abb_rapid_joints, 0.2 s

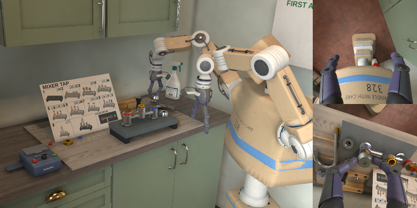R joints -22 135 -8 76 -63 48 54, 319 -616 210, 0 0 -100, 76 65 0, 35, tips 0 -26 146, 0 26 146. L joints 156 -15 -114 84 -46 66 -67, 284 -32 307, 0 0 -100, 0 -100 0, 126, tips 0 75 146, 0 -74 147. Torso joints 551. Base. Camera 783 1176 864, -24 -90 -35, -97 24 6
T_ROB_R: MoveAbsJ [-22.4,135.2,-7.8,75.9,-62.7,48.4,54.5], vmax, fine, tool0;
T_ROB_R: g_MoveTo 35.3;
T_ROB_R: Set_thumb [0.0,-26.0,145.6];
T_ROB_R: Set_index [0.0,25.9,146.5];
T_ROB_L: MoveAbsJ [156.0,-14.9,-113.9,83.5,-45.6,66.3,-67.3], vmax, fine, tool0;
T_ROB_L: g_MoveTo 126.1;
T_ROB_L: Set_thumb [0.0,74.6,146.0];
T_ROB_L: Set_index [0.0,-74.1,146.5];
Set_torso [550.8];
Set_base [0.0,0.0,0.0];

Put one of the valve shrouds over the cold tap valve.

T_ROB_R: MoveAbsJ [-22.4,134.5,-7.4,76.7,-62.4,47.3,55.1], vmax, fine, tool0;
T_ROB_R: g_MoveTo 20.6;
T_ROB_R: Set_thumb [0.0,-13.3,141.2];
T_ROB_R: Set_index [0.0,5.8,140.4];
Set_base [0.0,0.2,0.0];
